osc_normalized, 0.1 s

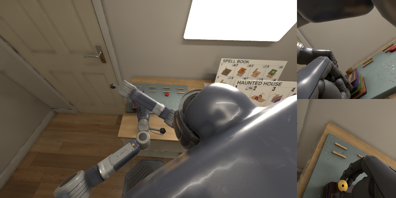R 485 -282 71, 1 0 -100, 50 -87 0, 14, tips 12 32 124, 24 63 126, 6 60 124, -10 42 59, -21 41 53. L 376 -281 52, 52 -44 -73, -56 47 -68, 0, tips 21 -44 80, 18 -47 124, 6 -43 74, -10 -40 66, -22 -39 60. Base. Head -41 52. Camera 90 -51 627, 46 -41 -79, -66 -75 0

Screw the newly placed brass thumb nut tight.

[0.000, 0.000, 0.000, 0.000, 0.000, 0.000, 0.98, -0.004, -0.006, 0.003, 0.005, 0.006, 0.006, 0.000, 0.000, 0.000, 0.000, 0.000, 0.000, -0.001, -0.005, 0.011, 0.000, 0.000, 0.000, 0.000, 0.000, 0.000, 1.00, 0.000, 0.000, 0.000, 0.000, 0.000, 0.000, 0.000, 0.000, 0.000, 0.000, 0.000, 0.000, 0.000, 0.000, 0.000, 0.000, 0.000, 0.000, 0.000, 0.000]
